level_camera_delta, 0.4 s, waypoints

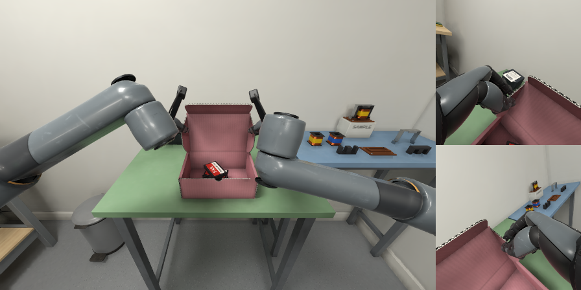R 117 214 469, -42 53 73, 86 -3 52, 0, tips 19 37 123, 24 56 126, 6 52 123, -13 41 57. L -113 214 475, 45 56 70, 84 1 -55, 1, tips 19 -37 123, 24 -56 126, 6 -53 124, -13 -41 58. Base. Head 0 30. Camera 410, 0 50 87, 100 0 0

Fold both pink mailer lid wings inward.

R492542462525492497501t500514495i499488496m500496498r500501499 L509538461510509501499t501487495i499512495m500505498r500500499 B500500500
